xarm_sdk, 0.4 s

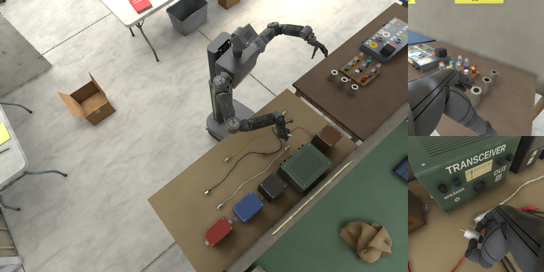R 615 -136 81, 34 55 -76, 41 -82 -41, 5, tips 15 26 90, 15 50 92, 5 37 53, -8 36 47, -18 35 43. L 450 452 220, 50 -50 -70, -71 -71 0, 81, tips 13 10 103, 18 -89 104, 3 -89 105, -11 -90 102, -24 -88 86. Base. Camera 758 -942 1674, -34 25 -91, 75 66 -10
right.set_servo_cartesian([614.9, -135.5, 80.9, -151.9, -30.1, 11.6])
right.set_gripper_position(51)
right.move_thumb(15.3, 26.5, 90.3)
right.move_index(15.0, 50.4, 92.0)
right.move_middle(5.1, 37.4, 53.0)
right.move_ring(-8.5, 35.9, 47.0)
right.move_little(-18.3, 34.7, 43.0)
left.set_servo_cartesian([450.5, 452.4, 220.2, -179.9, -45.2, -45.1])
left.set_gripper_position(850)
left.move_thumb(12.7, 10.3, 103.3)
left.move_index(17.7, -89.0, 104.3)
left.move_middle(3.3, -89.5, 105.3)
left.move_ring(-10.6, -90.1, 102.1)
left.move_little(-23.6, -87.9, 85.7)
base.move(0.0, 0.0, 0.0)

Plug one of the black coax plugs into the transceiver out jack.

right.set_servo_cartesian([615.8, -244.3, 73.0, -143.5, -25.2, -10.4])
right.set_gripper_position(0)
right.move_thumb(17.7, 47.1, 77.4)
right.move_index(20.1, 30.3, 77.8)
right.move_middle(5.1, 37.5, 53.0)
right.move_ring(-8.9, 35.3, 47.3)
right.move_little(-17.7, 34.0, 43.0)
left.set_servo_cartesian([450.5, 452.4, 220.3, -179.8, -45.2, -45.1])
